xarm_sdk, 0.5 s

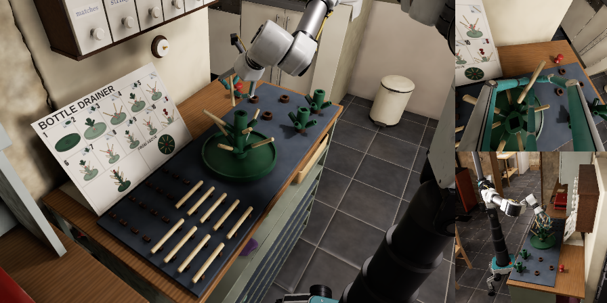R 516 -365 229, 41 -54 -74, -87 -46 -15, 19, tips 0 -11 199, 16 9 199, -16 10 200. Camera 333 480 723, 17 -73 -66, -97 -23 0
arm.set_servo_cartesian([516.1, -365.3, 229.0, -168.5, -41.2, -69.7])
arm.set_gripper_position(92)
arm.move_thumb(0.0, -11.0, 199.0)
arm.move_index(15.9, 9.3, 199.2)
arm.move_middle(-15.5, 9.7, 199.7)

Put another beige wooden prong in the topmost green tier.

arm.set_servo_cartesian([507.6, -379.4, 204.9, -167.9, -44.7, -66.6])
arm.set_gripper_position(21)
arm.move_thumb(0.0, -3.3, 196.3)
arm.move_index(16.3, 4.1, 198.7)
arm.move_middle(-15.7, 5.1, 199.2)
